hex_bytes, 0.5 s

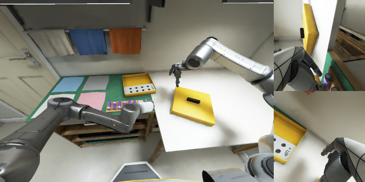R 247 387 493, 0 100 0, -6 0 100, 74, tips 9 -10 133, 17 112 134, 7 47 80, -11 44 71. L 60 524 378, -6 65 76, -100 0 -7, 10, tips 15 -32 134, 16 -70 136, 7 -47 80, -11 -44 72. Base. Head -4 45. Camera 564, 0 71 70, 100 0 0

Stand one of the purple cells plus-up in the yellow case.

8008008008008008004A780080080080080080080080080080080080086F80289F800800800E72800800800800800800800800800800800800800800800800800
